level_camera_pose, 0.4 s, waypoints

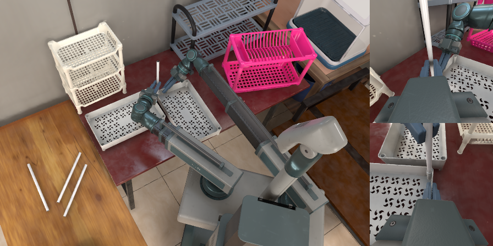R 16 1420 1049, -59 71 -38, -50 5 87, 2. L -20 1320 1012, 30 29 91, 95 0 -31, 10. Camera 2214, 8 85 51, 100 -9 0
R504855512441571462450505587002 L495830503530529591595500469010

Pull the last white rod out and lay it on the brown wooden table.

R504855512441571462450504586000 L495820503531512594595500469000
